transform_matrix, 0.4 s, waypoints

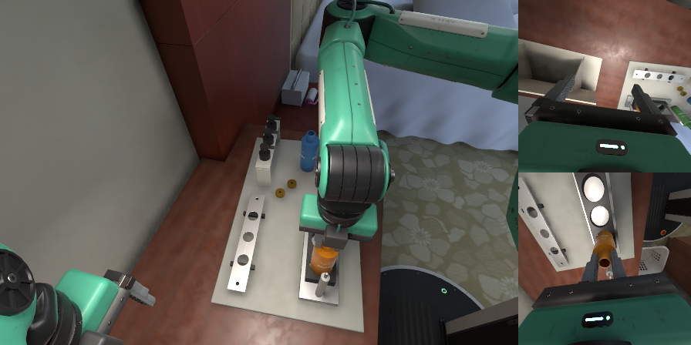R 431 7 946, 0 0 -100, -100 -3 0, 24. L 663 253 1062, 0 0 -100, 0 -100 0, 110. Camera 472 227 1414, 22 -59 -78, -96 -26 -7
right matrix: 0.032 -0.999 0.000 0.431 -0.999 -0.032 -0.002 0.007 0.002 0.000 -1.000 0.946; gripper: 0.024
left matrix: 1.000 0.001 -0.002 0.663 0.001 -1.000 0.001 0.253 -0.002 -0.001 -1.000 1.062; gripper: 0.110

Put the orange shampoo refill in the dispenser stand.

right matrix: 0.032 -0.999 0.000 0.432 -0.999 -0.032 -0.003 0.007 0.003 0.001 -1.000 0.936; gripper: 0.000
left matrix: 1.000 0.001 -0.001 0.662 0.001 -1.000 0.001 0.253 -0.001 -0.001 -1.000 1.062
